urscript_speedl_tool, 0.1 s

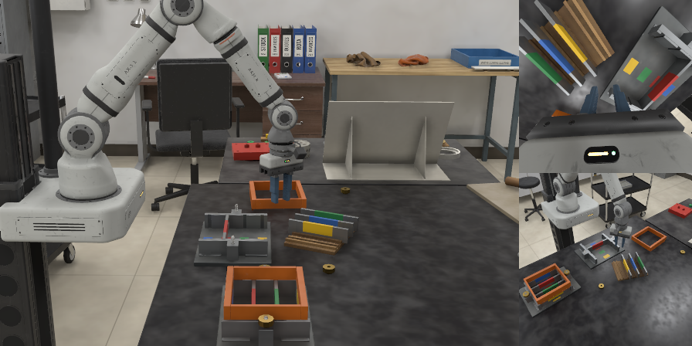R 60 605 1674, -1 100 0, -82 -1 -58, 28. Base. Camera 719, 0 31 95, 100 -1 0

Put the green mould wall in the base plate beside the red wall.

speedl(in_tool([0.098, -0.235, 0.019, -0.04, -0.07, -1.06]), a=5)
rq_move(190)
set_base([0.000, 0.000, 0.00])
